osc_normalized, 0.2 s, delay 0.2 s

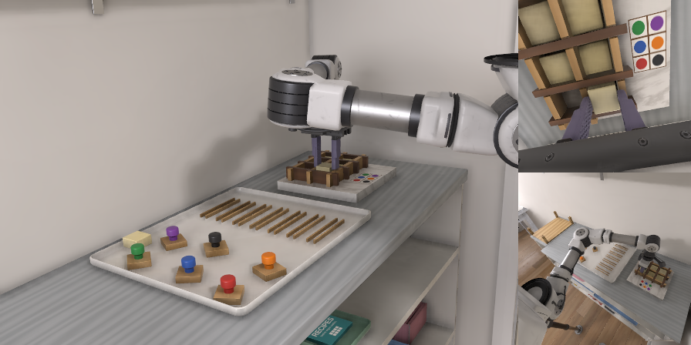R 692 -272 66, 0 2 -100, -100 8 0, 37. Base. Camera 168 886 435, 50 -81 -29, -86 -51 -6

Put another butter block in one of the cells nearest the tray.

[0.000, 0.000, 0.000, 0.000, 0.000, 0.000, 0.08, 0.000, 0.000, 0.000]
